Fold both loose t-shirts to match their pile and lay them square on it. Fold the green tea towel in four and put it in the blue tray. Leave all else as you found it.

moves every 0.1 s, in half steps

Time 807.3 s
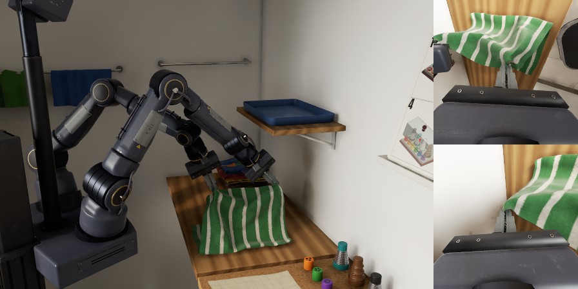C516 R548630588564573524429568483002e458536544 L492630578536591517410540480002e402546589

R507476448507498493500 L509474453507498493500
R509484449505496494500 L507482452505498494500
R509492449502496496500 L507490450504498496500
R509498447502498498500 L509494449504498498500
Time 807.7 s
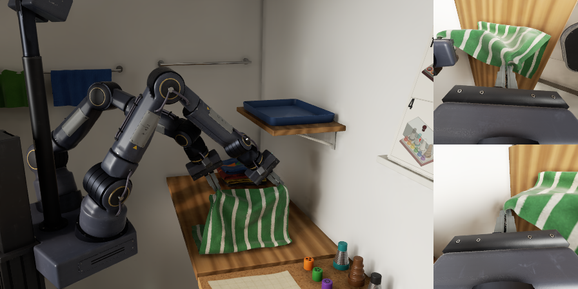C516 R550627577567569528432572484002e458534535 L495626567539589522412544480002e402548581

R509500447502498498500 L509496449
R509502447504498500500 L507496450502500500500
R507504448 L507496452504498500500
R507504448502498502500 L506500456
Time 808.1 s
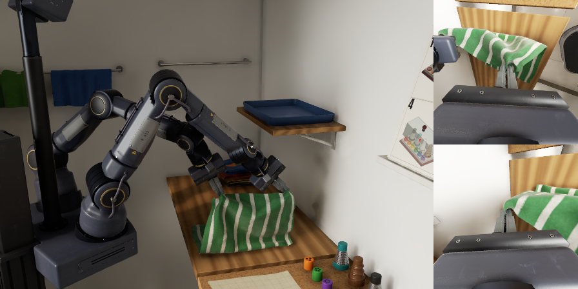C516 R553628565566569530432572485002e461535521 L497626556539589524412544480002e405554573

R505512452502496504500 L506506460502500502500
R507518452500498504500 L506514464
R506524458500498504500 L503518468500500504500
R503524470502498504500 L502518478500498502500
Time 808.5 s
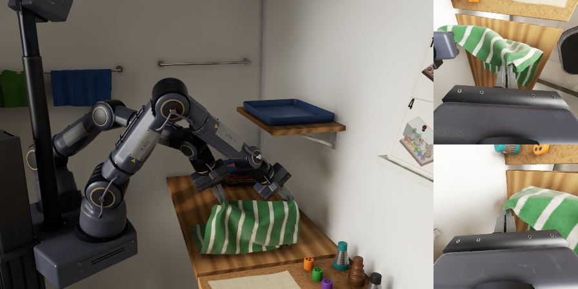C516 R555632555563571531430569484002e464540507 L499629548536590525411542480002e408562568

R500520476 L502514484502498502500
R497508488500500502500 L499506492
R496502498
hold
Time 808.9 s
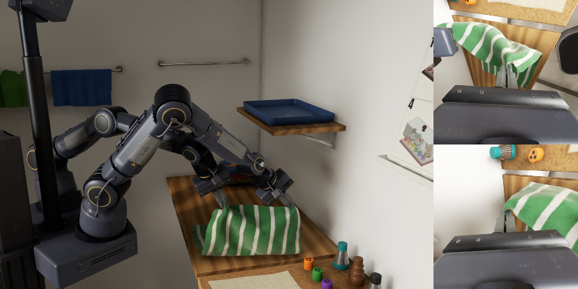C516 R555635552561572532429568484002e466543503 L500631546535590526411541480002e409566566

hold
hold
hold
hold
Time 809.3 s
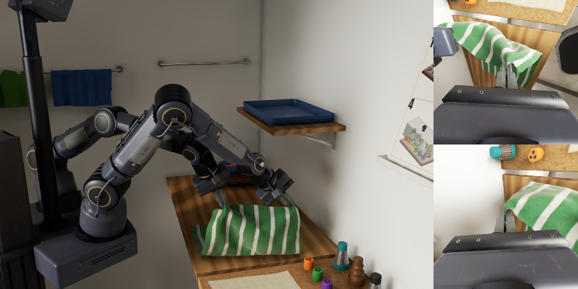C516 R555635552561572532429568484002e466543503 L500631546535590526411541480002e409566566

hold
R495494510 L493496507
R492490519498502498500 L492494515498502498500
R489486529 L489494527496502498500
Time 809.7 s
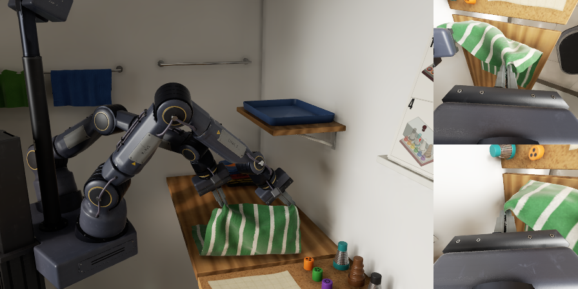C516 R555634554562572531429568484002e465541506 L499630547536590526411541480002e409563567

R486486537496504500500 L486494535494502499500
R486488541496504500500 L484494537
R485490545496504500500e493486552 L484496539496502500500
R484494543496504500500 L484500539496502500500
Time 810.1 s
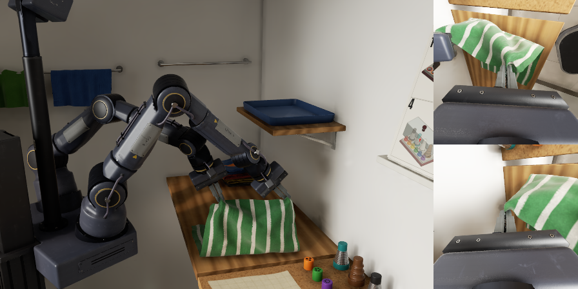C516 R553632561563573528429568484002e463537517 L497630554536591522411541480002e406556574

R482498540496504502500 L484500539496502502500
R482500542496502504500 L482504538494502503500
R482506542495502506500 L480508538493502505500
R480510542495502508500 L480510536495502506500
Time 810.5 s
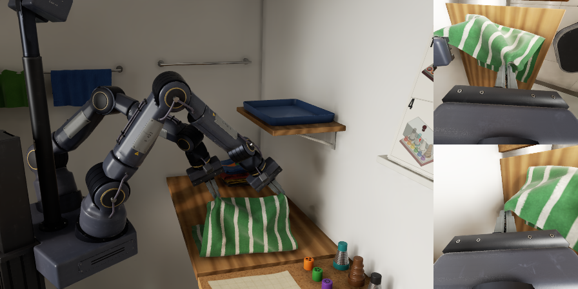C516 R549633572561575524426565483002e463537526 L493631564534592517410537480002e404551581

R478510542495504508500 L478512538495502506500
R478510540495504508500 L478514536493500505500
R478510540493502509500 L480514538493500507500
R478514542493502511500 L480518538495502510500
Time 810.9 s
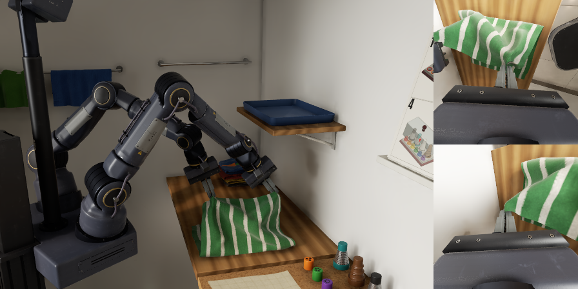C516 R545635581557580519422559482002e464538532 L489634572530595513408532479002e404549589

R478516542495502512500 L478520536495502512500
R478518542495502514500 L478524536493500513500
R478518540495502514500 L478526536493500511500
R478520536495502514500e522522518 L479528534495502512500
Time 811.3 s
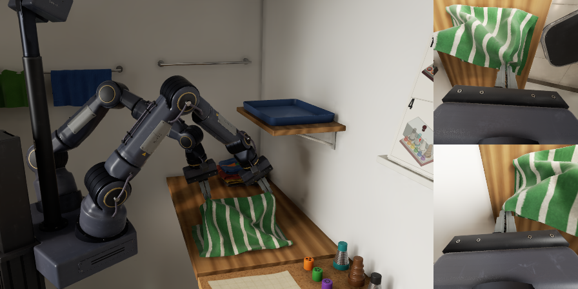C516 R541640590549586514416551481002e468541537 L485640580522597508405523478002e405549597

R479518534495500514500 L479528532495502512500
R479518528495500512500 L479530530495500512500
R479520528495500510500 L479530530495500512500
R479520526497502510500 L479530530495500510500
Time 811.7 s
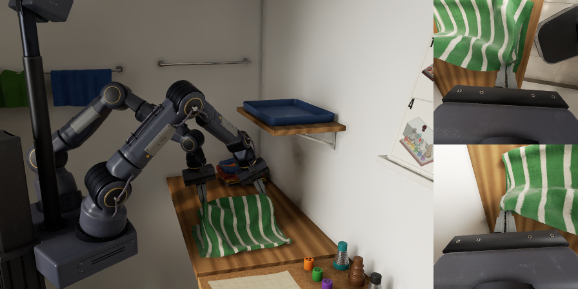C516 R537644596541591511412542480002e471545541 L481646587513599504403514478002e406552603

R480522524497502512500 L479532528497500510500
R482520522497500510500 L482532524497500510500
R482520518497500510500 L482534522497500510500
R484516515497500508500 L486526519497500508500
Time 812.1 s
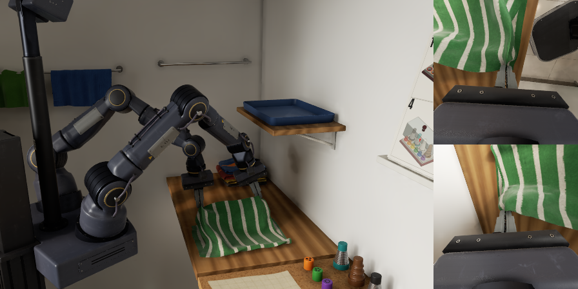C516 R533649601534594508409535479002e474549545 L478654593506600502403506478002e408555608

R489510509 L489518513497500506500
R492504503500500502500
L496502502
hold
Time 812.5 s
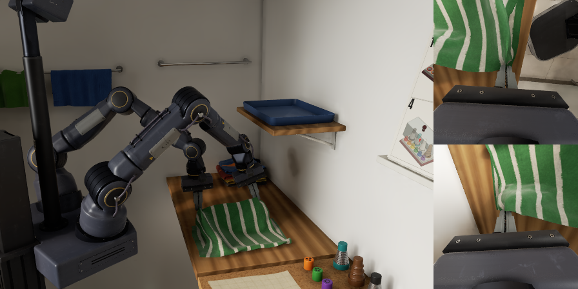C516 R532651602532595507408533479002e474550546 L477657594504600500403504478002e409557610

hold
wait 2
R496498504 L496502504
R493500507500500502500 L495508508
R491502511 L493516511500500502500
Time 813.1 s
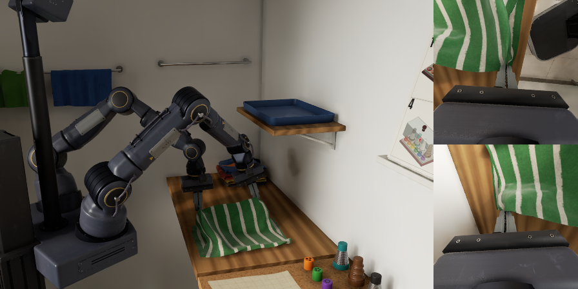C516 R532651603532595507408532479002e474550547 L477657595504600501403504478002e409557610

R488506515498500502500 L493522513
R488508515498500504500 L492524515500500502500
R490508515 L492524515500500502500
R492506515500500504500 L492524515500500502500
